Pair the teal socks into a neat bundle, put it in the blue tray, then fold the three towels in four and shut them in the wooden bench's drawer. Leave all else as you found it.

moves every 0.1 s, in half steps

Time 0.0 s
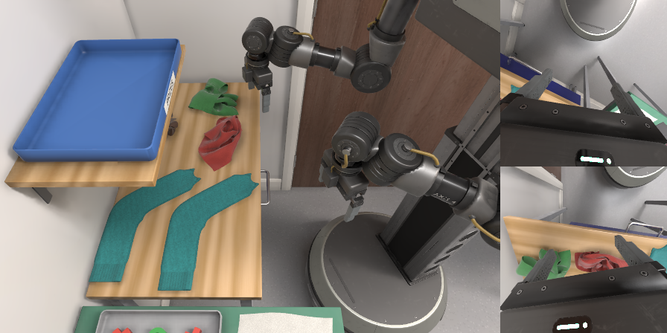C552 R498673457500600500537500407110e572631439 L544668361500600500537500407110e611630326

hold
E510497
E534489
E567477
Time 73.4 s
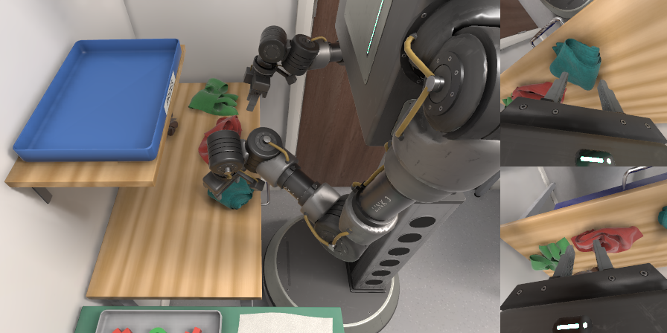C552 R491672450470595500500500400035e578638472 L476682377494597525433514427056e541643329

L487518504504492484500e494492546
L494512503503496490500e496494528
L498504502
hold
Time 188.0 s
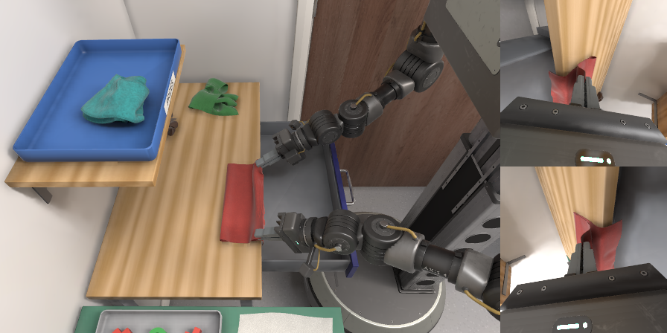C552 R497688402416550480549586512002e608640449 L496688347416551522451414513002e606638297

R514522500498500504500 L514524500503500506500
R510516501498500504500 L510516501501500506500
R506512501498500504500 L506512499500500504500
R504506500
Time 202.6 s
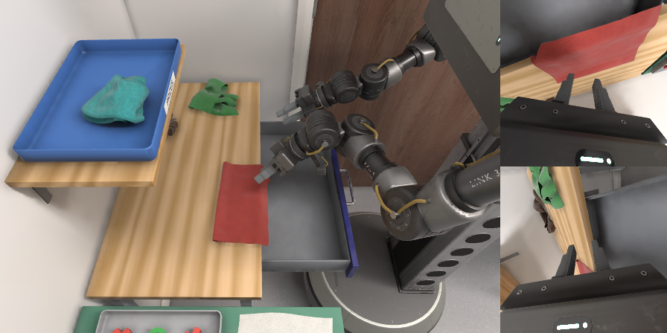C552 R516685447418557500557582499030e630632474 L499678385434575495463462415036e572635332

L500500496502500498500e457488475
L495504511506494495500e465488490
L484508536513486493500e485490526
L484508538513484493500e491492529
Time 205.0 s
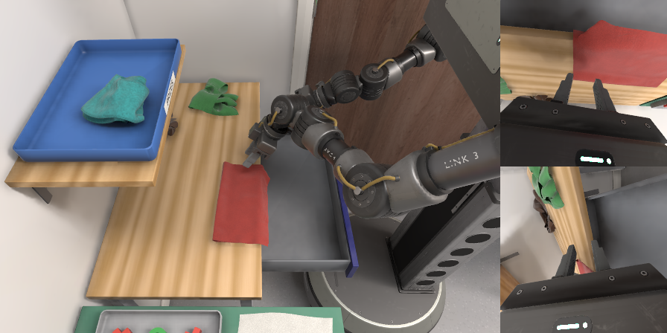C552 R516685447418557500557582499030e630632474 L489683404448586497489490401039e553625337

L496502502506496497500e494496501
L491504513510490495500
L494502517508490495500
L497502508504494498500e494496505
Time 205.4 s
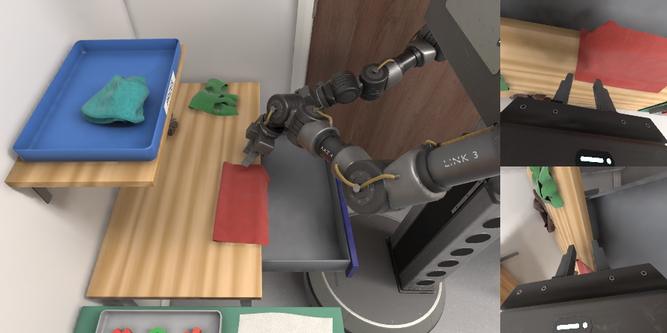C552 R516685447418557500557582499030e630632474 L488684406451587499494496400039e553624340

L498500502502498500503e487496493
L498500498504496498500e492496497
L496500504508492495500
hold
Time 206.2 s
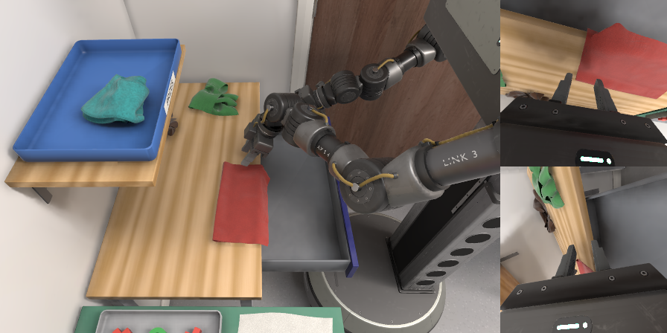C552 R516684447418557500557582499030e630632474 L487684407453588501499500400042e552623340

hold
hold
hold
hold
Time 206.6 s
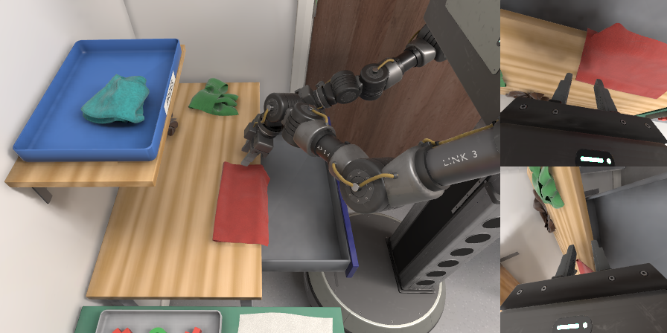C552 R516684447418557500557582499030e630632474 L487684407453588500499500400042e552623340

L500500500e485494494
Le477488490
Le479488490
L500502500
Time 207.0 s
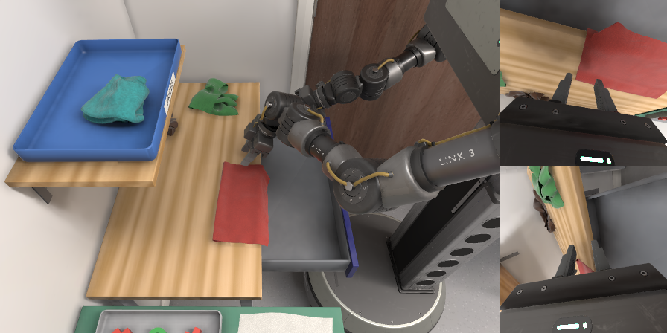C552 R516684447418557500557582499030e630632474 L487684407453588500499500400042e548622338

L500508500
L500514500498500500500
L500522500
L500528500498500500500e495492513
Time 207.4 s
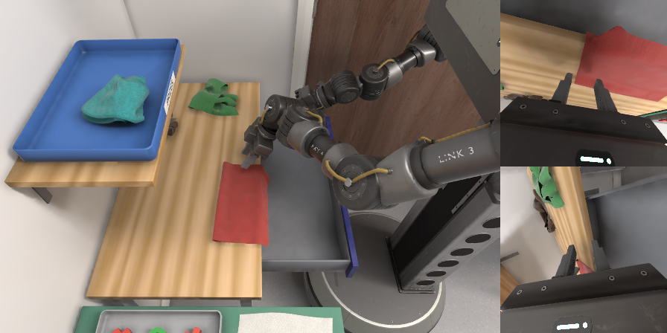C552 R516684447418557500557582499030e630632474 L487688407453588499499499400042e548621340

L500530500e493490513
L498528500498498500500e498494516
L500528500e502496518
L502522500
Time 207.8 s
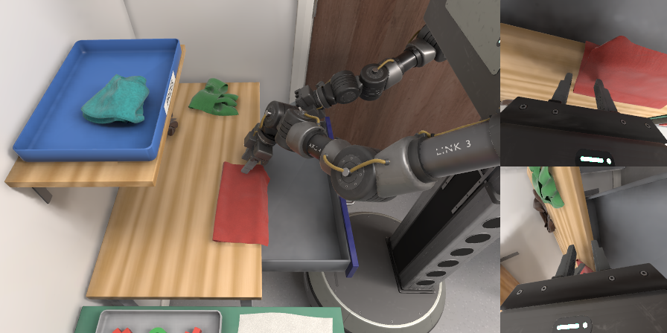C552 R516684447418557500557582499030e630632474 L487694407453588498500498400042e547619343

L500514498
L500508498498500498500
L500502500
L500502500500500500500
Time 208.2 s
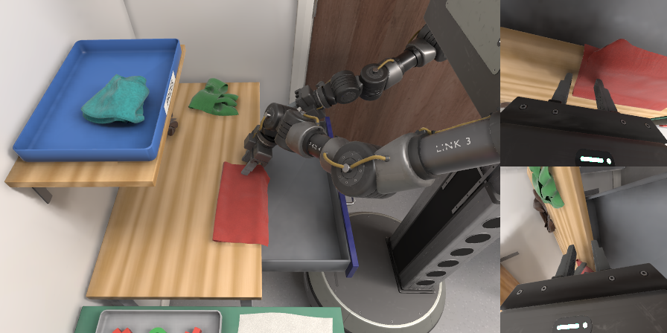C552 R516684447418557500557582499030e630632474 L487696407453588497500497400042e547619345

hold
L500502500500500500496
hold
L500502500500500500492
hold
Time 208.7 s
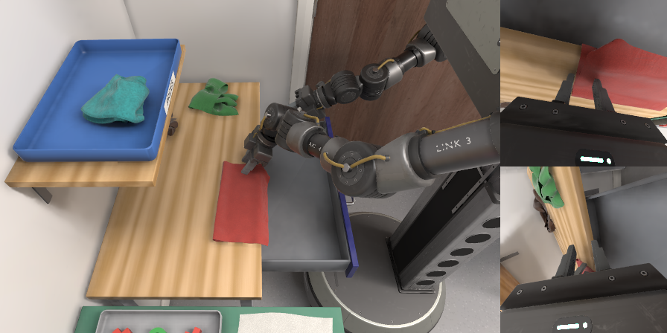C552 R516684447418557500557582499030e629632474 L487696407453588497500497400034e547619345

L500502498500500500496
hold
L502502496500498500496
hold
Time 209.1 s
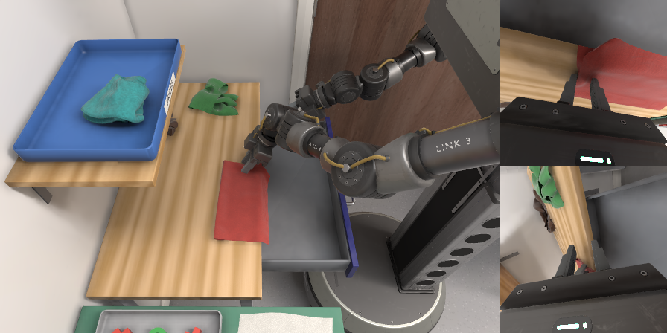C552 R516684447418557500557582499030e630632474 L487696406453588497501497400026e547619344

L500502496500500500497
L500502496498500498500
L500502496498500498496
hold
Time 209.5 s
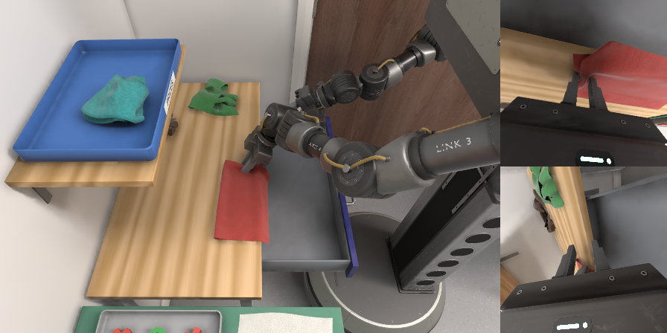C552 R516684447418557500557582499030e630632474 L487696406453588496501496400019e547619344

L500502498500498500496
L500502496498498500500
L500502496498500500497
hold
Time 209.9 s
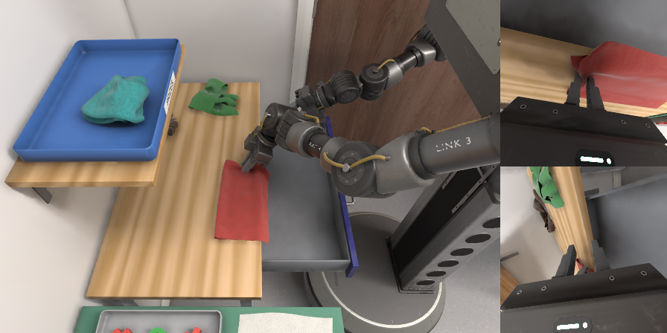C552 R516684447418557500557582499030e630632474 L487695405453588495501495400012e547619345

L500502498500500500496
L500502496
hold
hold
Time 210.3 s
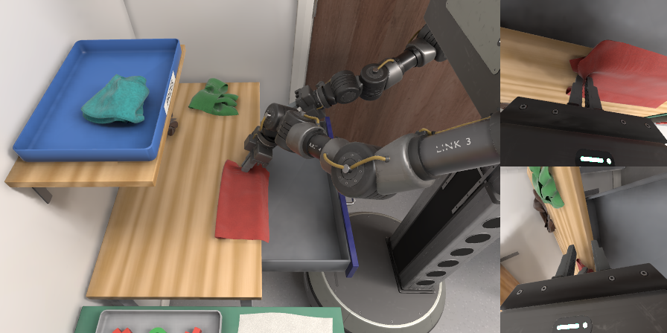C552 R516684447418557500557582499030e630632474 L487695405453588495501495400007e547619344

L500502498500498500495
hold
L502502496
hold
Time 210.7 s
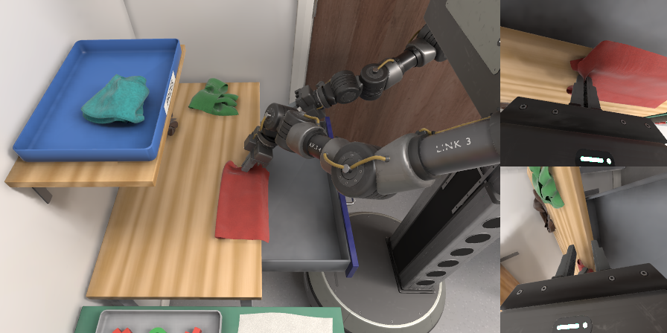C552 R516684447418557500557582499030e630632474 L487695405453588494502495400003e547619344

hold
hold
L500498498502502500500
L499494494506502499500
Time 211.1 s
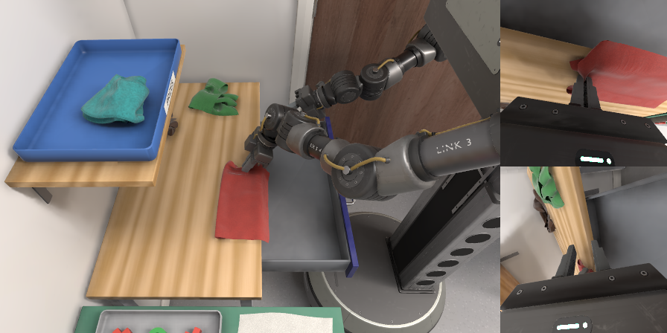C552 R516684447418557500557582499030e630632474 L487695404453588494502495400003e547619343

L499488490508500499500
L501482488510500501500
L500476486512502501500
L500474484512502501500
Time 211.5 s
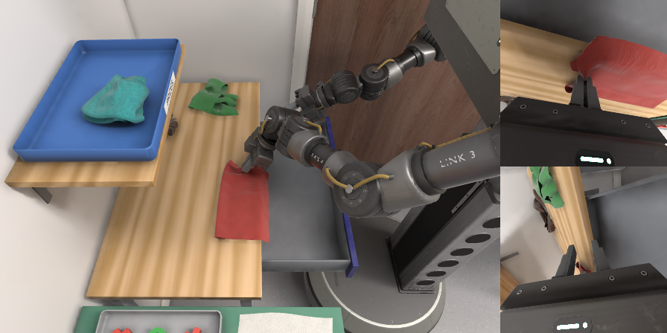C552 R516684447418557500557582499030e630632474 L487692402453588501501502400003e548622335

L500474482512502501500
L500472480512502501500
L500472480512502499500
L500476480512502499500
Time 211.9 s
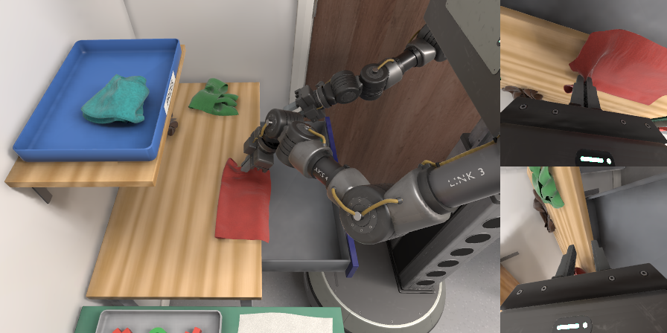C552 R516684447418557500557582499030e630632474 L487686398453588510500511401003e550625326

L500476478512502501500
L499476476512500501500
L499474474514500500500
L499474474514500500500
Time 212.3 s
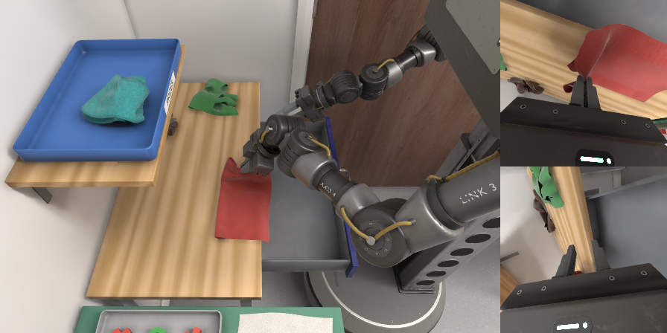C552 R516684447418557500557582499030e630632474 L487681393453587518499520402003e554628318

L499474470514500500500e522512465
L500474468514500498500
L500478466514500498500
L500482468512500501500
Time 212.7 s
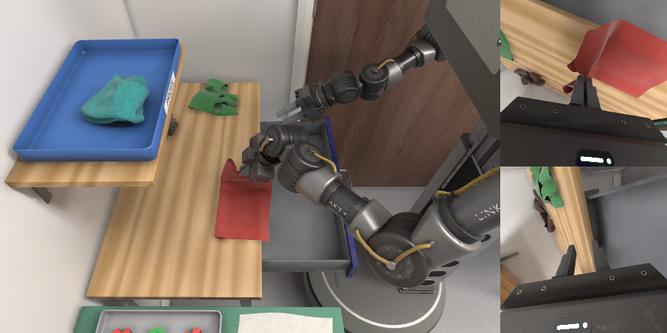C552 R516684447418557500557582499030e630632474 L487675386454585527499530404003e560631312

L500488480508500501500
L499496492
hold
hold
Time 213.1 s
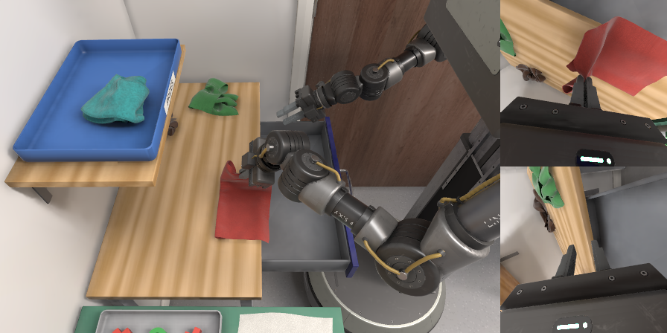C552 R516684447418557500557582499030e630632474 L487674383453583530499533406003e563632310

hold
hold
L500498498
L501496488506500499500
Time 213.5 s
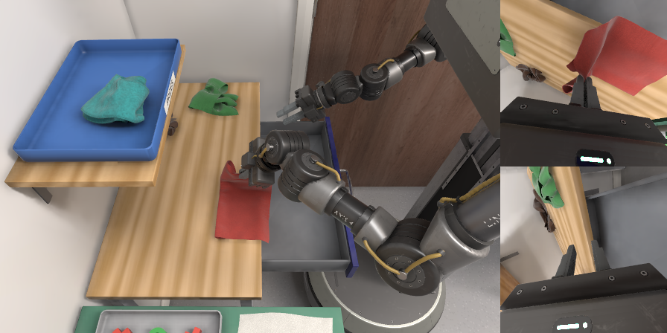C552 R516684447418557500557582499030e630632474 L487674383453583530499533406003e563632310

L501496476512500499500
L500498468514500500500
L500502466512500501500
L498506466512500501500
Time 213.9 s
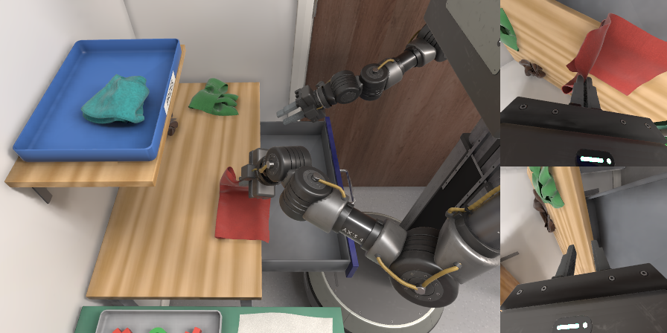C552 R516684447418557500557582499030e630632474 L487674376453580537499542409003e568634306

L498508468514500500500e515502468
L498512466514500500500
L500514466512500499500
L500516466512500499500
